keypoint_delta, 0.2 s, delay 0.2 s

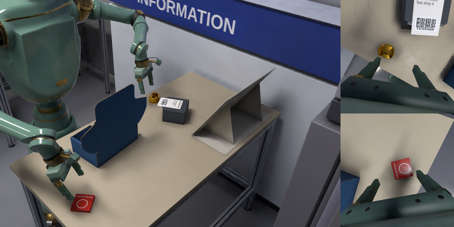R -305 875 779, 35 93 -1, -10 3 -99, 100. L -89 860 1427, 18 98 -9, -39 -1 -92, 88. Base. Camera 961, 2 58 81, 100 -3 0

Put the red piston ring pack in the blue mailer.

R518527480498503496501497496 L535519530501500500503499500 B500500500
